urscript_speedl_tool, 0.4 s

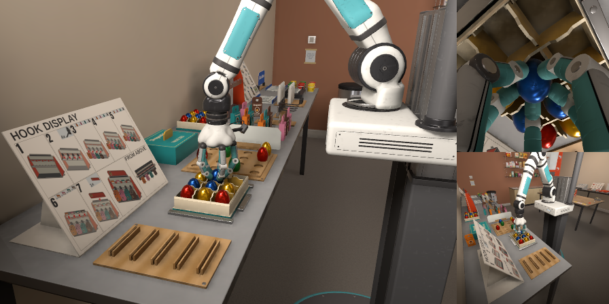R -29 393 981, 0 100 0, -29 0 -96, 29, tips 0 -21 147, 20 -6 146, 14 19 147, -14 19 146, -21 -7 146. Base. Camera 467, 0 32 95, 100 -1 0

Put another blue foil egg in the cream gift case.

speedl(in_tool([0.000, 0.000, -0.001, 0.00, 0.00, 0.00]), a=5)
rq_move(201)
set_thumb([0.000, -0.031, 0.011])
set_index([0.031, -0.011, 0.013])
set_middle([0.023, 0.033, 0.017])
set_ring([-0.021, 0.028, 0.013])
set_little([-0.033, -0.010, 0.014])
set_base([0.000, 0.000, 0.000])
